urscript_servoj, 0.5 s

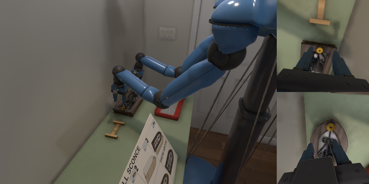R joints 6 28 81 5 -97 66, 638 -260 123, 21 6 -98, -93 -31 -22, 52. L joints -18 34 76 0 -103 -70, 621 36 146, 10 -4 -99, 99 4 10, 52. Torso joints 735. Base. Camera 137 811 766, 35 -78 -53, -92 -38 -4
servoj([0.1123, 0.4819, 1.4162, 0.0861, -1.6917, 1.1557]) # right
rq_move(114) # right
servoj([-0.3191, 0.5891, 1.3190, 0.0050, -1.7962, -1.2139]) # left
rq_move(114) # left
set_torso([0.735])
set_base([0.000, 0.000, 0.0000])

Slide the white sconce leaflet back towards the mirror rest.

servoj([-0.0604, 0.1775, 1.7751, 0.2846, -1.4128, 0.6752]) # right
servoj([-0.2780, 0.3832, 1.7271, 0.0035, -1.7443, -1.2430]) # left
rq_move(0) # left
set_base([0.000, 0.000, 0.0002])
